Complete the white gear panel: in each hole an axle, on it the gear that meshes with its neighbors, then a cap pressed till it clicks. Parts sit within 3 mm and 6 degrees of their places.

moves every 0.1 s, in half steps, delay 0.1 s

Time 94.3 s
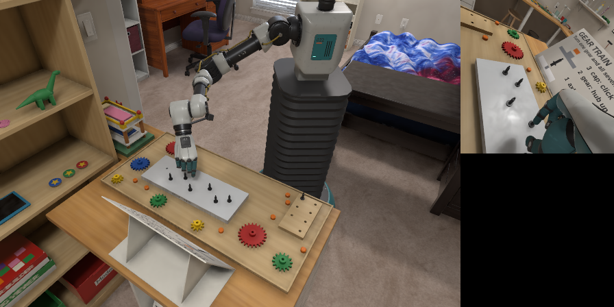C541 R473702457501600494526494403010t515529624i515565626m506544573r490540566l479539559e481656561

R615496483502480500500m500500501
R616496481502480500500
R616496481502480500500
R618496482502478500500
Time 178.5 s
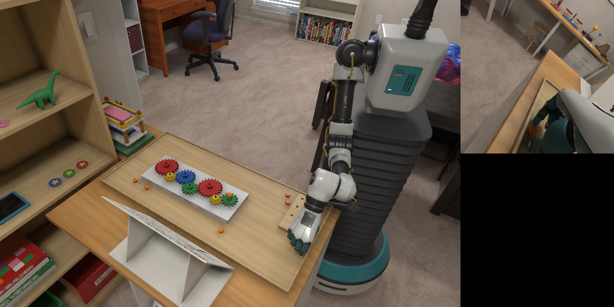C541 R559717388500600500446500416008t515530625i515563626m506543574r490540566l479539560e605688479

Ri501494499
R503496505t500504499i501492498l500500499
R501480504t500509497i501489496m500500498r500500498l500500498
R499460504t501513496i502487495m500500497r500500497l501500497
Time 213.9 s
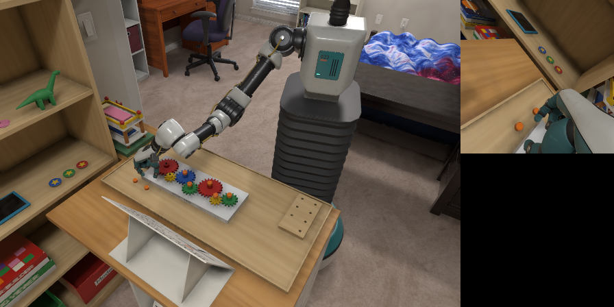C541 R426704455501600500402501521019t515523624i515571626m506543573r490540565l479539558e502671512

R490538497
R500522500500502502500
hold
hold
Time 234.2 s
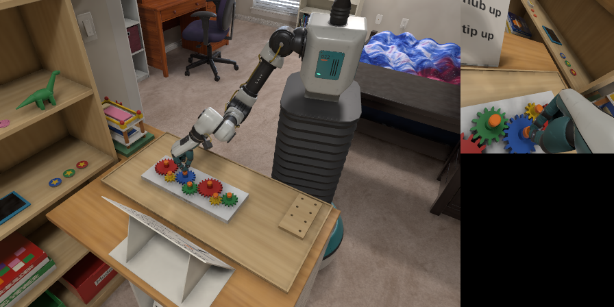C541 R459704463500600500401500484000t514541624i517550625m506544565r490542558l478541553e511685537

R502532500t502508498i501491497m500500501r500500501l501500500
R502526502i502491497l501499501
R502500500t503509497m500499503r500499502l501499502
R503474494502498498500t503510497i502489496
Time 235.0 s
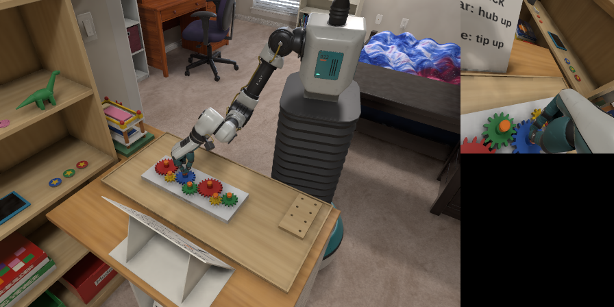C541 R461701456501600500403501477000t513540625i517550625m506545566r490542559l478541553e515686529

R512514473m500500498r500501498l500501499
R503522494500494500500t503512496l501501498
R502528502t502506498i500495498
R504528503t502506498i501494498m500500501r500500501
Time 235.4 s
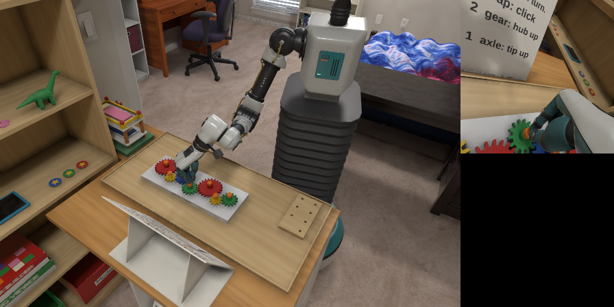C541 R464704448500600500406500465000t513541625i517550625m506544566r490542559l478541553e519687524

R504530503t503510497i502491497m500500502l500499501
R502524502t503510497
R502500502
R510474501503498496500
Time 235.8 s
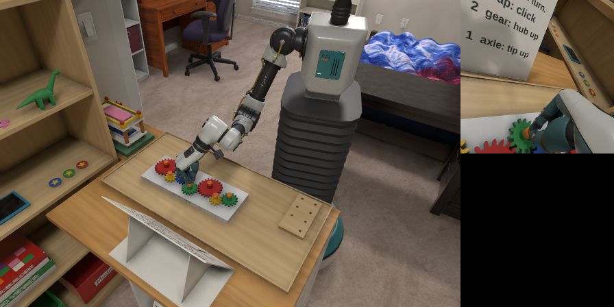C541 R464704448499600499406499465000t513540625i518550625m506544567r490542559l478540554e519687524

R548470503500488498500
R588478506500478500500t502503499i499500500m500500502r500499502l501500501
R598496509500474500500t502504499m500500504r500499503l501500503
R576504508500474502500t502505498i499498499m500500504r500499504l500499503
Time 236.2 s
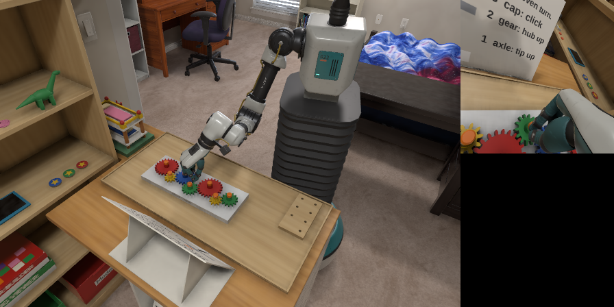C541 R473701448501600500409501458000t514540625i518549625m506544567r490542560l479540554e524689524

R542514506500482500500t502513496i501489496m500500501r500500501l500500501
R514524502t502514495i502487495m500500497r500500497l500500498
R502528500r500500497
R500528500t502505499i501493498m500500497r500500497l501501498
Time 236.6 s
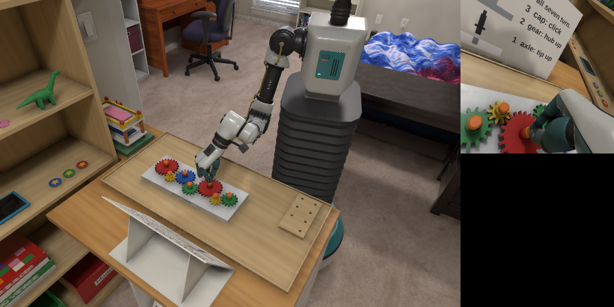C541 R483704449500600500415500447000t513541624i517550625m506544569r490541561l479540555e532692527

R502532502t503509498i502491497m500500497r500501498l500501498
R502526502m500500499l500501499
R502500500t503510497i502490496
R505476493t502511497i501489496
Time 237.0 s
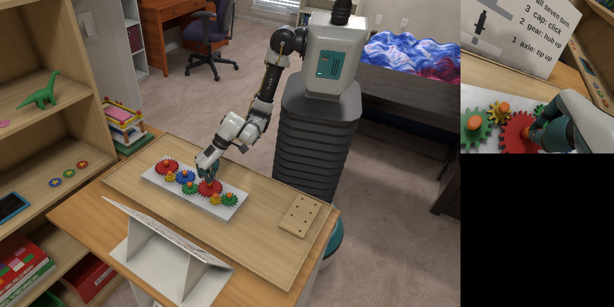C541 R483704449499600499415499447000t513540625i518550625m506544566r490542559l479541553e532692528

R518470458502490500500t502511496i501488495m500500499
R534478426500478502500t502508497i500494498m500500499
R539496425500472500500t503506498i501496499m500500501r500500502l500499501
R528506443500474500500t503511496i501491496r500500501l500500501
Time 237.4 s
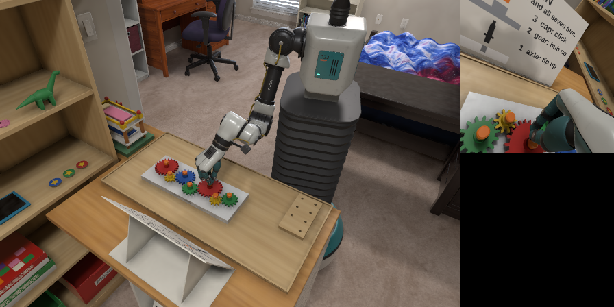C541 R485701442500600501419501441000t513540625i517550625m506544566r490542559l478541553e535691519

R514514474498484500500t503510497i502491497m500501500r499500499l500500499
R503520492498492500500t503512496i502489496m500500499
R502526502t503513496i502488496m500500497r500501498l500501498
R502530502t503508497i501490496m500500497r500501498
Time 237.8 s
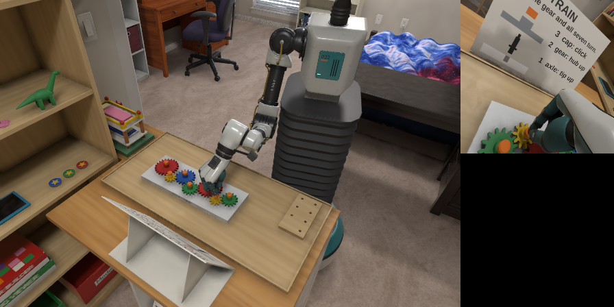C541 R489704434500600500428500431000t513541624i517550625m506544566r490542558l478541553e537690515

R502532502t503509497m500500499r500500499
R502526502m500500501r500500501l501499501
R502502502m500500502r500499502
R508476503m500500502
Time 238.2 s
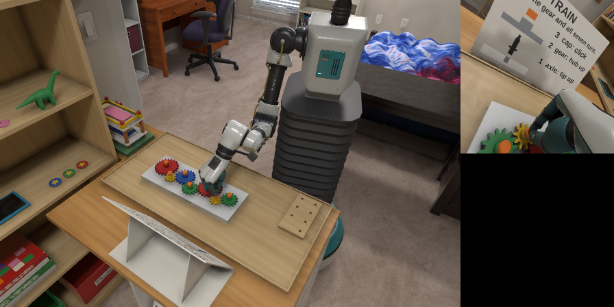C541 R489704434500600499428499431000t512539625i517549625m506544564r490542557l478541552e537690516

R534470505502490500500m500500502l500500501
R564478507500480502500t503510497i501493497
R567496509500472500500t503511497i501492497m500500499
R552506507500472500500t503513496i501491496r500501499l500501499
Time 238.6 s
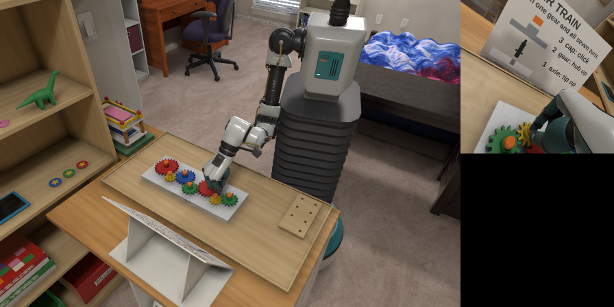C541 R496701434500600500434500425000t513540624i517550625m506544567r490542559l478540554e545691515

R524514503500482500500t503513496i502489496m500500498r500501498l500501498
R508522501m500501498
R502528500m500501498r500501498
R502530500t503505499i501493498m500501498r500501498l500500499
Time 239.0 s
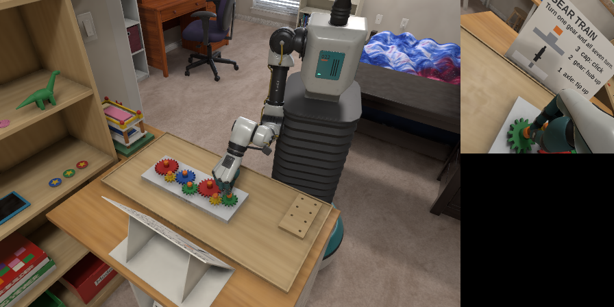C541 R501704435500600500443500418000t512541624i517550625m506544565r490542558l478541552e546692517

R504532503t503509497i501491496m500499501r500500501l501500500
R502526502m500499502r500499502l501499501
R502500500m500499503l501499502
R502474500
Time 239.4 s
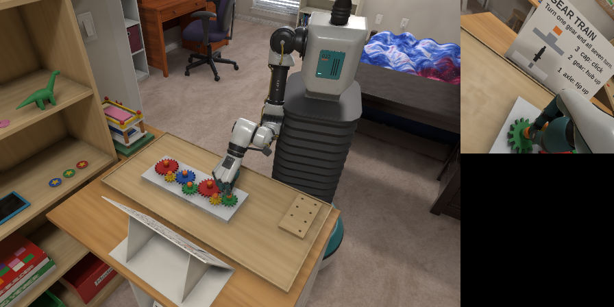C541 R501704435499600499442498418000t512540625i517549625m506544564r490542558l478541552e546692518

R504470501r500500501
Rt503504499i499503501m500500503r500499503l500499502
Rm500499505r500499504l500499504
R502494502m500499505r500499505l500499504
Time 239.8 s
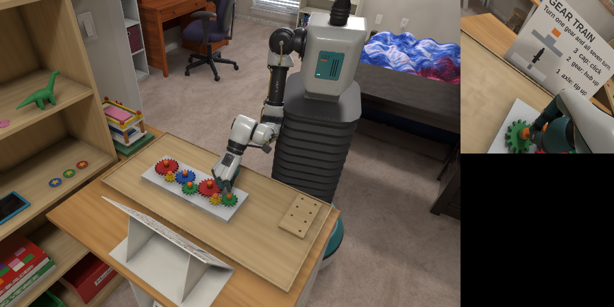C541 R501701435500600500443500418000t512538625i517547624m506544567r490542559l479540554e546691516

Rt503507498i500497499m500500504l500500503
Rt503510498i501494498m500500501r500500501l500500501
Ri501493498m500500498r500500498l501500499
Rt503506499i501497499m500500497r500500497l501501498
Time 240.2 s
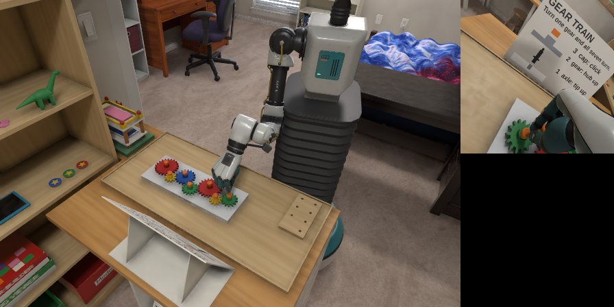C541 R501701435500600500443500418000t513540625i517550625m506543572r490541564l478539558e546691516

Rt502503499i500499500m500500499r500500499l501500499
Rt503504498i501497499
hold
Ri500498499
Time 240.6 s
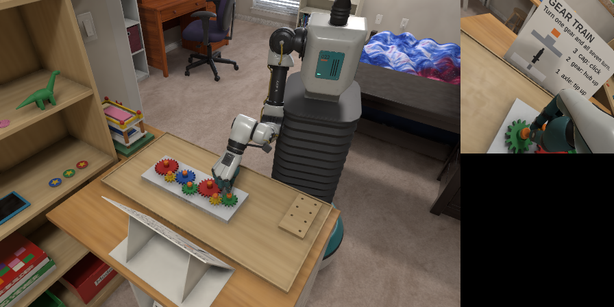C541 R501700435500600500442500418000t513540625i517550625m506543570r490541562l479539556e546691516

Rt502503499i500501500m500500501r500500501l500500501
Rm500500502r500500502
Rl500500502
hold
Rm500500501
hold
hold
Rt502503499
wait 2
Rt501504499
R502492502500502500500t501503499i500503501
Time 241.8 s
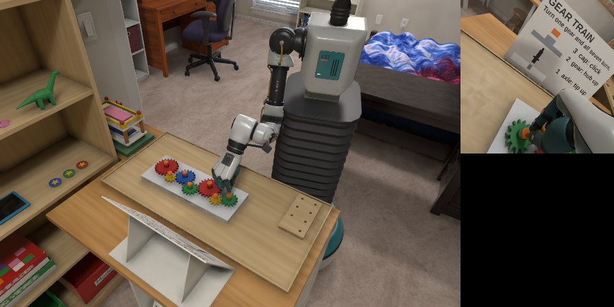C541 R501701435500600500442500418000t513538624i518549625m506543573r490541564l479539559e546691516

R499476504500506500500t501495500i499511502
R492458511500512500500t501482500i498524502m500500501r500499501l500500501
R480444530500522500500t501476500i498528501
R467446548500532500500i498525499m500500501
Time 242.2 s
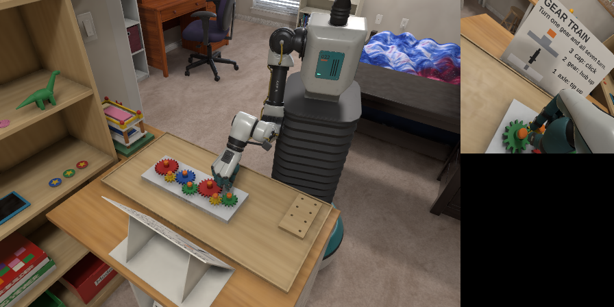C541 R499695436500600500438501422009t514529625i516563628m506543573r490540565l479539559e544690514

R464458560500538500500i499512498r500500501
R465474566500540500500t501497500i500503499
R472484571500540500500t501500500
R480490574500540502500i500499500
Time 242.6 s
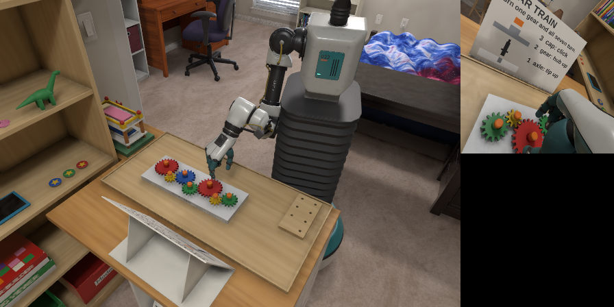C541 R492689448501600500419500441032t514514624i515580626m506543574r490540566l479539559e538691519

R487494577502540502500
R495498580502538500500
R505498581502536500500t500501500i500499500
R512498578502532500500
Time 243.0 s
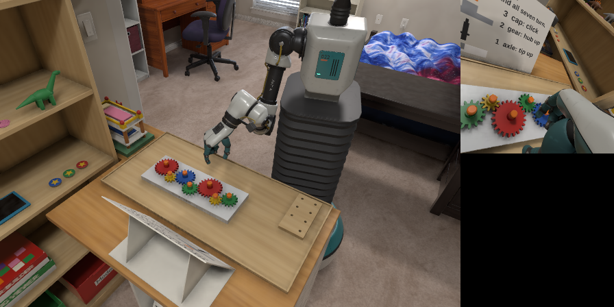C541 R490688462500600500407500462031t515515624i515579626m506543574r490540566l479539559e537693525

R513496564500522500500
R512498544500514500500
R509498523
R505498507
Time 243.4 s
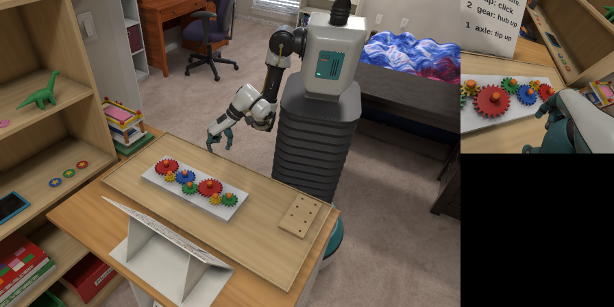C541 R492688475500600499402500479030t515516624i515578626m506543574r490540566l479539559e539695533

hold
hold
hold
hold
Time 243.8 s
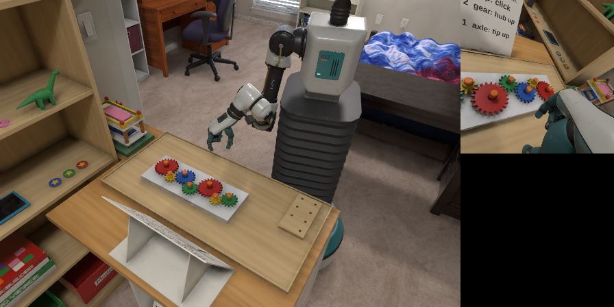C541 R492688476500600500402500479030t515516624i515578626m506543574r490540566l479539559e539695533

hold
hold
hold
hold
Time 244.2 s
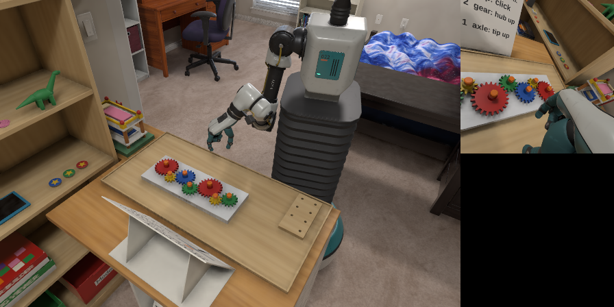C541 R492688476500600500402500479030t515516624i515578626m506543574r490540566l479539559e539695533

hold
hold
hold
hold
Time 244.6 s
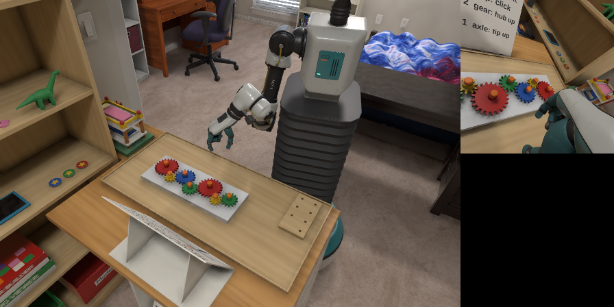C541 R492688476500600500402500479030t515516624i515578626m506543574r490540566l479539559e539695533

done
